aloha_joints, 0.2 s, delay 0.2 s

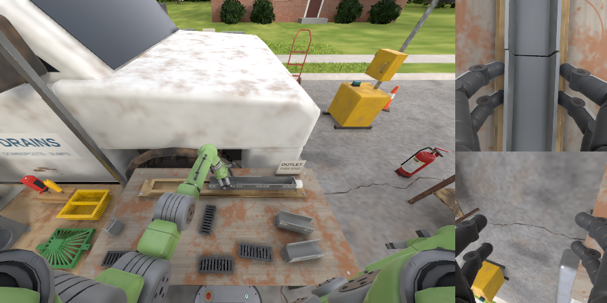R joints 71 -19 60 83 41 -119 -120, 237 -642 1041, 16 -42 -89, 5 91 -42, 95, tips 19 -55 147, 18 56 147, -18 56 147, -18 -55 147. L joints -11 21 50 16 54 -98 39, 604 -10 924, 0 -40 -92, -100 0 0, 56, tips 18 37 146, 18 -35 146, -18 -36 146, -18 36 146. Torso joints 806. Base. Head 0 45. Camera 115 -2 1655, 71 0 -71, 0 -100 0
[-0.198, 0.366, 0.864, 0.271, 0.934, -1.710, 0.680, 0.44, 0.018, 0.037, 0.146, 0.018, -0.035, 0.146, -0.018, -0.036, 0.146, -0.018, 0.036, 0.146, 1.241, -0.336, 1.044, 1.446, 0.717, -2.076, -2.090, 0.75, 0.019, -0.055, 0.147, 0.018, 0.056, 0.147, -0.018, 0.056, 0.147, -0.018, -0.055, 0.147, 0.806, 0.000, 0.000, 0.000, -0.001, 0.786]

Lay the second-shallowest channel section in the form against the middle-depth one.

[-0.284, 0.236, 1.078, 0.287, 0.974, -1.804, 0.807, 0.76, 0.018, 0.055, 0.147, 0.018, -0.056, 0.146, -0.018, -0.057, 0.146, -0.018, 0.056, 0.147, 1.242, -0.335, 1.044, 1.445, 0.718, -2.076, -2.090, 0.76, 0.019, -0.056, 0.147, 0.018, 0.056, 0.147, -0.018, 0.056, 0.147, -0.018, -0.056, 0.147, 0.806, 0.000, 0.000, 0.000, 0.001, 0.785]
